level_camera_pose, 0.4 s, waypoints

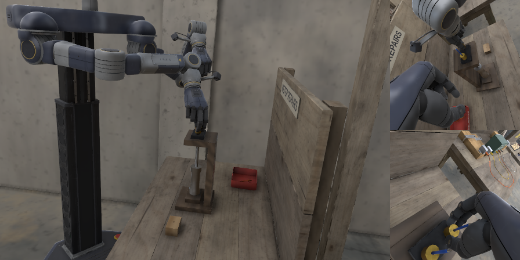R 35 333 1095, 1 100 0, 27 0 -96, 13, tips 13 32 124, 24 59 125, 6 61 125, -10 41 57, -22 41 52. L 18 209 1353, 0 100 0, -21 0 98, 6, tips 15 -32 124, 15 -61 125, 6 -44 74, -9 -40 66, -22 -39 59. Base. Camera 642, 2 30 95, 100 -6 0
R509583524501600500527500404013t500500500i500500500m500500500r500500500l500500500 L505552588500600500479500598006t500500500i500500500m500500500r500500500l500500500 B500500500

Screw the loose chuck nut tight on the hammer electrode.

R509583524500600500507500400019t501497499i501502500m500503499r500499501l500500502 Lt500499500
